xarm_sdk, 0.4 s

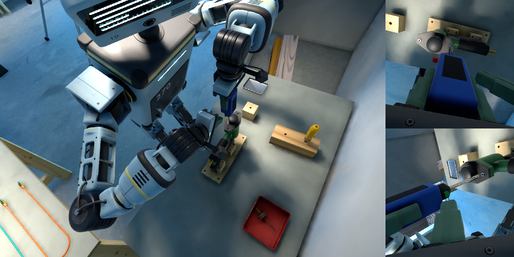R 388 -83 1110, -1 82 -57, 1 -57 -82, 0. L 392 -23 1150, -4 0 -100, 0 -100 0, 42. Base. Camera 594 -385 1673, -40 35 -85, 82 56 -15
right.set_servo_cartesian([387.5, -82.7, 1110.1, -124.5, -0.2, 0.5])
right.set_gripper_position(0)
left.set_servo_cartesian([392.3, -23.4, 1150.2, -179.9, 2.4, 0.3])
left.set_gripper_position(324)
base.move(0.0, 0.0, 0.0)

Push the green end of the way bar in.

right.set_servo_cartesian([387.4, -82.7, 1111.1, -124.5, -0.2, 0.5])
left.set_servo_cartesian([391.4, -22.9, 1145.2, -179.9, 2.4, 0.3])
left.set_gripper_position(247)
